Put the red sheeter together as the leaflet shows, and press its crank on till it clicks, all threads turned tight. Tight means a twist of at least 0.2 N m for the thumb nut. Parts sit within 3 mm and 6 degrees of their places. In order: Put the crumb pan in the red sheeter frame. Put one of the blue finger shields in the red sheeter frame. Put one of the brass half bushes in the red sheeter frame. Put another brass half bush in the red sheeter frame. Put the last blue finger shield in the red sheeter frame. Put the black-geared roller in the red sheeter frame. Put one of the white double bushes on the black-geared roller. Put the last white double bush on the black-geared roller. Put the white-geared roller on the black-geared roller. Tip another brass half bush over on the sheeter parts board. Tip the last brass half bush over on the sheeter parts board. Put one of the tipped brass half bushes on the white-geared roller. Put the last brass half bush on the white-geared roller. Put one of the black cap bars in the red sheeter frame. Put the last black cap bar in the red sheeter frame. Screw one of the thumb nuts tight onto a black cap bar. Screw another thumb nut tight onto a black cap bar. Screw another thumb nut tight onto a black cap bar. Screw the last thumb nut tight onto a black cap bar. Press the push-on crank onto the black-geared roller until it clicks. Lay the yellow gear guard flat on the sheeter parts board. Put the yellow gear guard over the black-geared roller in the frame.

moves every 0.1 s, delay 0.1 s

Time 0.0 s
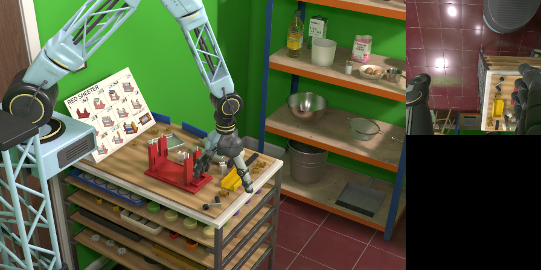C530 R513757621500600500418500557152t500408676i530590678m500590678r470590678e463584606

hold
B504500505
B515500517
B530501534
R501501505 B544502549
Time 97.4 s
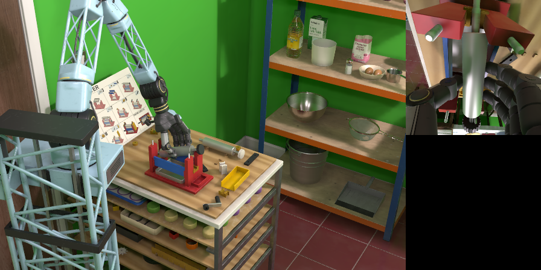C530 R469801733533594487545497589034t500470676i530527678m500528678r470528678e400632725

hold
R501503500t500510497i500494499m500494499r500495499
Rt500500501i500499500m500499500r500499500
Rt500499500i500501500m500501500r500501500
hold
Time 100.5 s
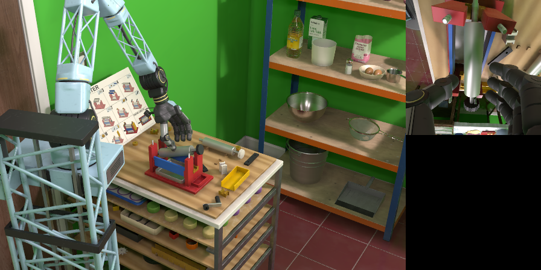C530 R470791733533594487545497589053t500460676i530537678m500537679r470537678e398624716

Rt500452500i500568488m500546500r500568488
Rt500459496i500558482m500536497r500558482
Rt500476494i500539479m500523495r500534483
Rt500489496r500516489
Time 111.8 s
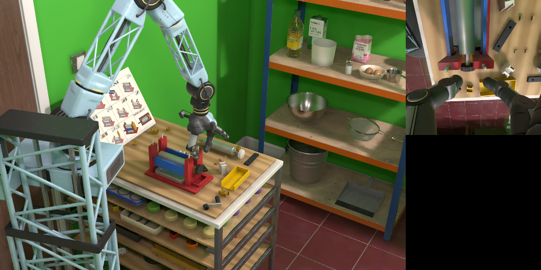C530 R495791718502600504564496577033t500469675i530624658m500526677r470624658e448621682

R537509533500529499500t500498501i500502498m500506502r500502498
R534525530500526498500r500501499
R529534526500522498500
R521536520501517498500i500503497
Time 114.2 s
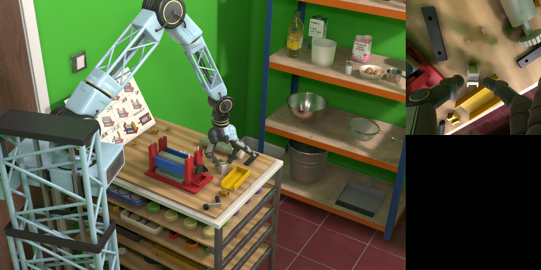C530 R516818737505600502595494529034t500470676i530622660m500528678r470624657e463647708

hold
R500502500
hold
hold
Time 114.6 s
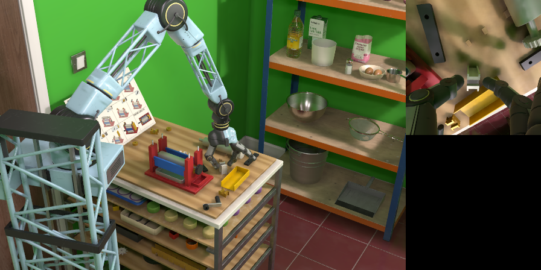C530 R516820737505600502595494530034t500470676i530622660m500528678r470624657e464649709

hold
hold
R500500500
R500500501
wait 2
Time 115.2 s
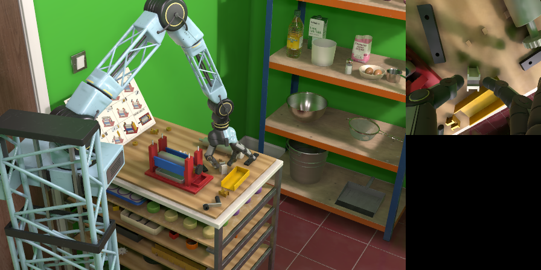C530 R516820738505600502595494530034t500470676i530622660m500528678r470624657e464649709

hold
Rt500503500i500503497m500497500
Rt500507500m500493500
Rt500510500m500490500
Rt500501500m500499500
Rt500504499i500502498m500494498r500498502
Rt500502499i500504497m500497499r500501500
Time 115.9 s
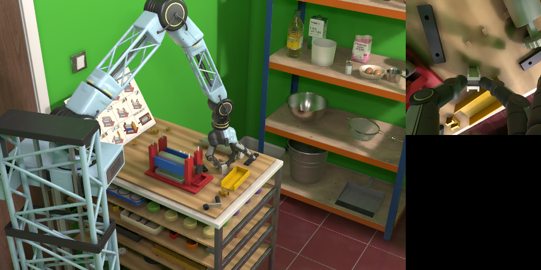C530 R516820738505600502595494530022t500477676i530621660m500521678r470624657e464649709

Rt500506499i500502498m500491498r500497503
Rt500509497i500497502m500488496r500493506
Rt500509497i500492506m500486495r500490508
Rt500509497i500492506r500491507
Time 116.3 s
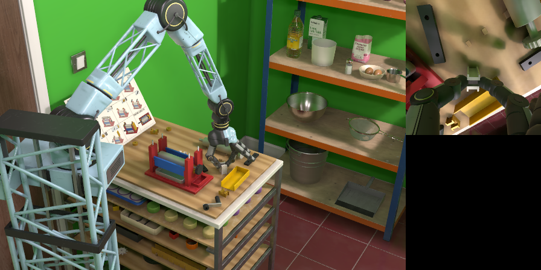C530 R516820738505600502595494530017t500478675i530620661m500518677r470618663e464649709

Ri500492506r500494504
Ri500492505r500497502
Ri500492505
R499499500i500492505
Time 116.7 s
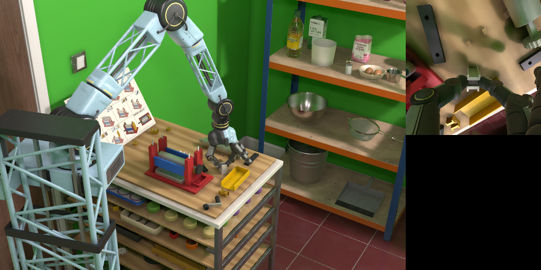C530 R516820738506600502595494530016t500479675i530610668m500518677r470606672e464649709

R499493500i500492505r500502498
R500484500i500492505
R500471500500501500500i500492504
R499461499
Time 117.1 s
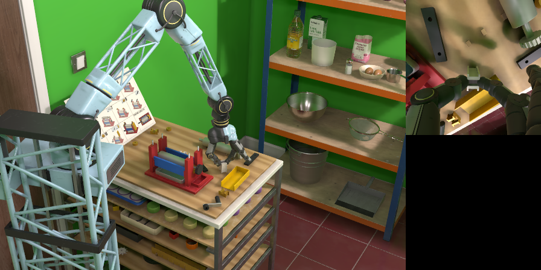C530 R516816738506600502595494529015t500479675i530601674m500517677r470603674e463647709

R498449499500501501500
R498441498500502501500i500497501
R498436499
R495436498499503500500
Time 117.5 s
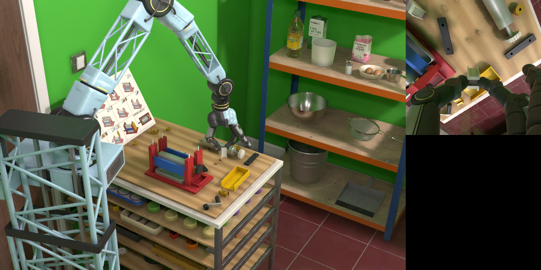C530 R516795737505600503596494527015t500479675i530595676m500517677r470602674e454635702

R490443495499508500500
R484453491499514501500
R474470484499522501500
R465483479499530501500
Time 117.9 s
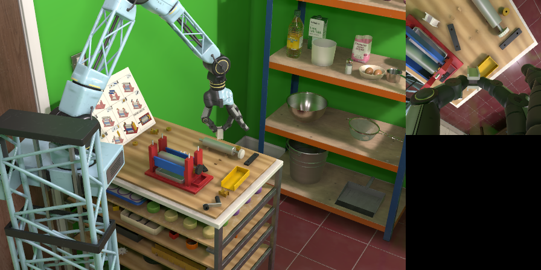C530 R511773734505600502599494514015t500479675i530594676m500517677r470602674e439622695

R457496474499536501500
R456503474499537500500
R461514476499533500500
R468522481499527500500
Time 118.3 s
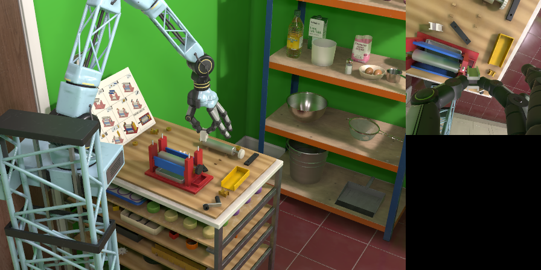C530 R495772724505600499594495466015t500479675i530594676m500517677r470602674e425615692

R478529487499518500500
R487528493499511500500
R495518496
R499507498
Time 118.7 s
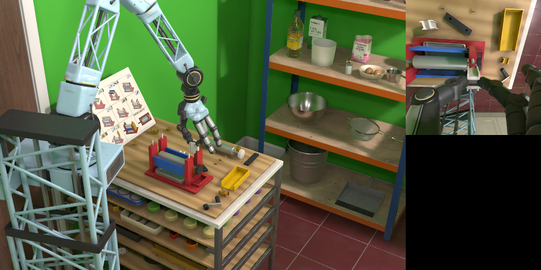C530 R486783719505600497583494445015t500479675i530594676m500517677r470602674e423617697

hold
hold
R499500502
R499501501
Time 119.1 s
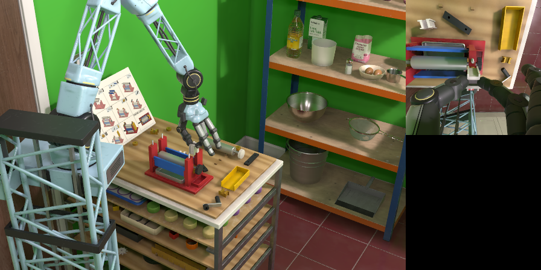C530 R486783719505600497583494445015t500479675i530594676m500517677r470602674e424618698

R499502500
R499504499501500499500
R499505499
R500504499
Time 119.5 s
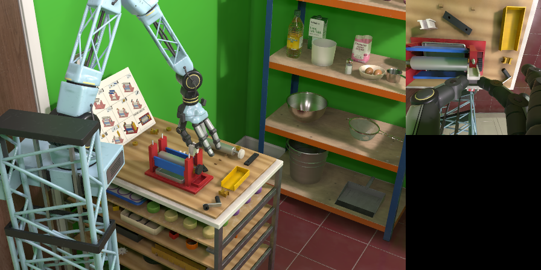C530 R486785719506600497583494445015t500479675i530594676m500517677r470602674e424618698

R500504500
R500504500
hold
hold
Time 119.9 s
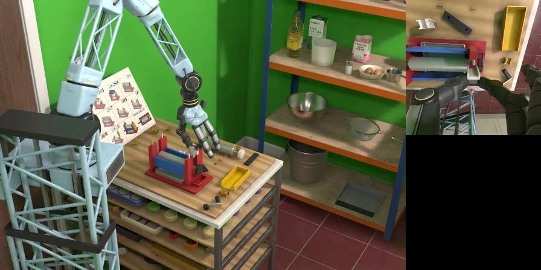C530 R486786719506600497583494445015t500479675i530594676m500517677r470602674e426618699

hold
R500505500
R500510500
R500516500
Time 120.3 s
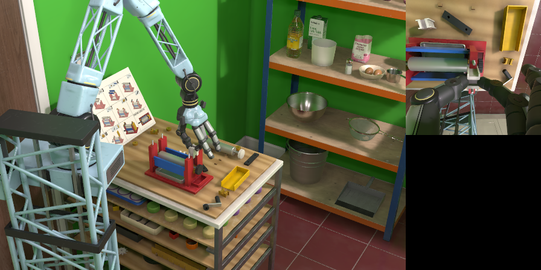C530 R486787719506600497583494445015t500479675i530594676m500517677r470602674e426619699

R500519501
R500521500501500500500
R500521500
R500518500
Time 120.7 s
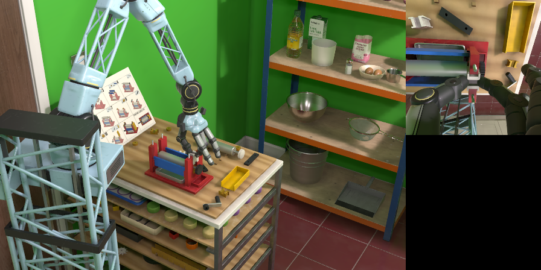C530 R486795719506600498583494445015t500479675i530594676m500517677r470602674e431623702

R500514501
R500507501
R500503500
hold
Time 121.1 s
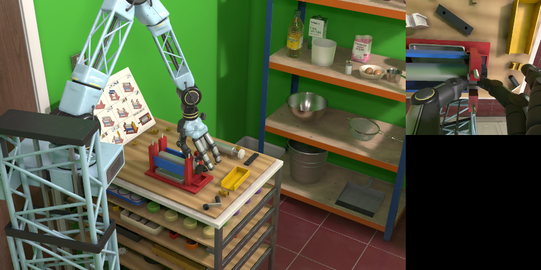C530 R486800719506600498583494445014t500480675i530594676m500517677r470602674e436626705

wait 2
Rt500504499m500494498r500503498
Rt500501500m500499500r500501500
Rt500499500m500501500
hold
